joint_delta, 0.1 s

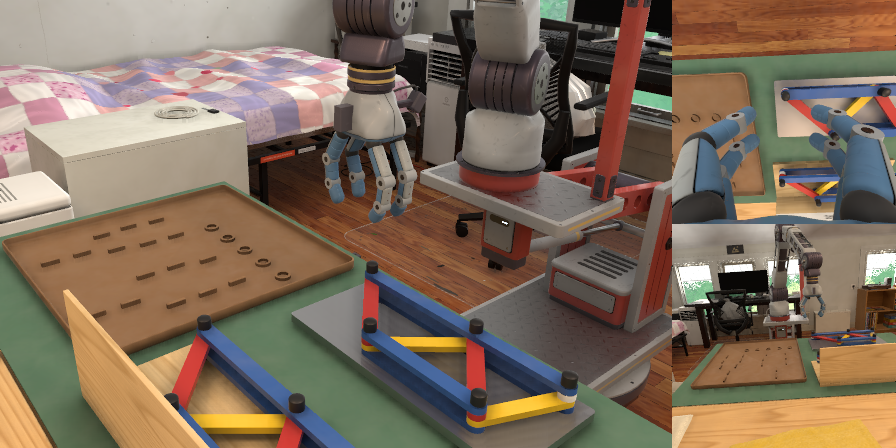R joints -19 24 101 0 55 -70, 826 176 161, 1 0 -100, 1 100 0, 61, tips 18 -38 147, 18 38 147, -18 38 146, -18 -38 147. Torso joints 291. Base. Camera 1381 802 508, -57 -71 -42, -78 62 1

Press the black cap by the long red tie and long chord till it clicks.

R500453515500534500499t500500500i500499500m500501500r500499500
